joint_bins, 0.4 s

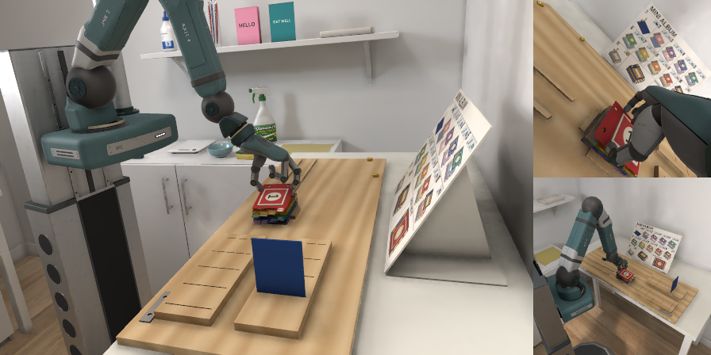R joints -17 31 136 -25 0, 477 147 73, 2 1 -100, 96 29 2, 43, tips 13 8 117, 15 88 116, 6 45 65. Torso joints 723. Base. Camera 992 -650 414, -53 79 -31, 84 53 -9

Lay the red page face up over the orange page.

128 130 124 134 131 75 128 128 128 128 128 128 128 128 128 128 128 128 128
